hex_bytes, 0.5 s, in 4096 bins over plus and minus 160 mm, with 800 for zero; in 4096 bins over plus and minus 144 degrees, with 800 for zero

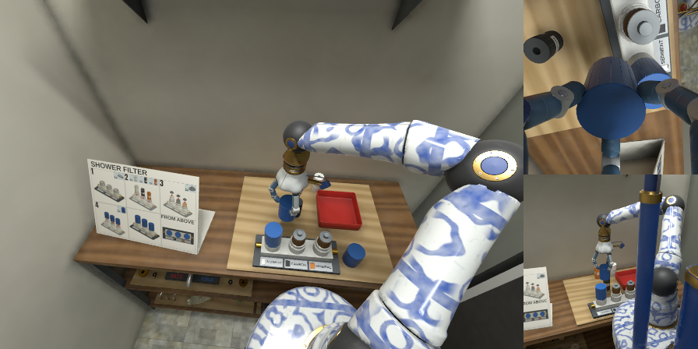R 85 582 424, -1 100 -1, -76 -1 -65, 51, tips 0 -33 146, 29 17 146, -29 17 146. Base. Head 4 47. Camera 820, 0 73 68, 100 0 0

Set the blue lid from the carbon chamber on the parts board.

4DF7BECAA7FF7FFAC4BF7800800800800800800800800800800800800800800
